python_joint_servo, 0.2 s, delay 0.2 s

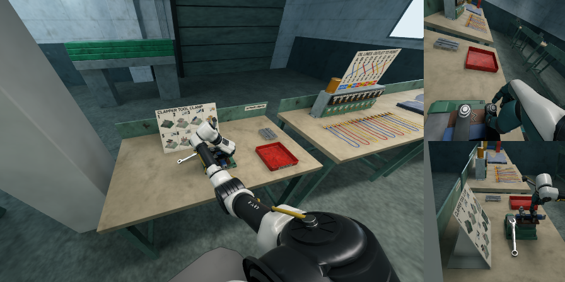R joints 39 9 62 -32 -111 122, 506 -432 990, 18 -17 -97, -68 -73 0, 15, tips 15 26 124, 15 68 125, 6 44 74, -10 40 66, -21 39 60. Torso joints 456. Base. Camera 65 -49 1568, 64 -41 -65, -53 -85 0
arm.servo_j([0.677, 0.166, 1.075, -0.557, -1.935, 2.129])
arm.gripper.move(0.015)
arm.move_thumb(0.015, 0.026, 0.124)
arm.move_index(0.015, 0.068, 0.125)
arm.move_middle(0.006, 0.044, 0.074)
arm.move_ring(-0.010, 0.040, 0.066)
arm.move_little(-0.021, 0.039, 0.060)
torso.move(0.456)
base.move(0.000, 0.000, 0.000)

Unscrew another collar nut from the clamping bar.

arm.servo_j([0.691, 0.165, 1.055, -0.555, -1.950, 2.152])
arm.gripper.move(0.014)
arm.move_thumb(0.015, 0.028, 0.124)
arm.move_index(0.015, 0.066, 0.125)
arm.move_little(-0.021, 0.039, 0.059)
